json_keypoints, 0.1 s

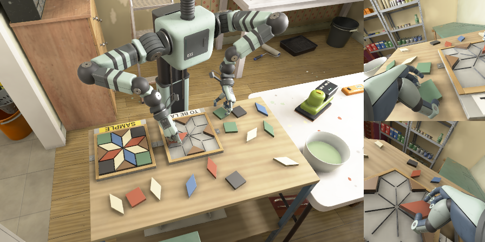R 428 -301 41, 12 37 -92, 95 -32 -1, 21, tips 13 16 91, 14 62 92, 5 38 54, -9 36 48. L 391 -45 31, 3 -58 -82, -100 -5 0, 41, tips 13 -3 98, 13 -76 98, 5 -37 62, -8 -34 56. Base. Camera 1001 -659 874, -57 37 -73, 55 83 -1
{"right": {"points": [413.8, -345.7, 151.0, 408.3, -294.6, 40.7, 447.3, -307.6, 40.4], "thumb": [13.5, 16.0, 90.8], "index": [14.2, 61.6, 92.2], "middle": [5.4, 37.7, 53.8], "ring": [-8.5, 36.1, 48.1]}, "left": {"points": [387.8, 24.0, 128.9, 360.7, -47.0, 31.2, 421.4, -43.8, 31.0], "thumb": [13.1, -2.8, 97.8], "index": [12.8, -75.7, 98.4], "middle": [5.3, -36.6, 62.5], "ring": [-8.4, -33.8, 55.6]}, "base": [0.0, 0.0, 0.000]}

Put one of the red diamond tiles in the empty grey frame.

{"right": {"points": [414.1, -345.6, 150.7, 415.6, -297.0, 40.3, 440.4, -305.4, 40.0], "thumb": [13.5, 18.0, 89.8], "index": [14.2, 56.6, 90.4], "middle": [5.4, 37.7, 54.8], "ring": [-8.5, 35.1, 49.1]}, "left": {"points": [388.2, 24.7, 128.7, 360.8, -46.5, 31.1, 421.8, -43.3, 30.8], "thumb": [13.1, -2.6, 97.8], "index": [12.0, -75.8, 98.4], "middle": [5.3, -37.3, 62.5], "ring": [-7.7, -33.8, 55.7]}}
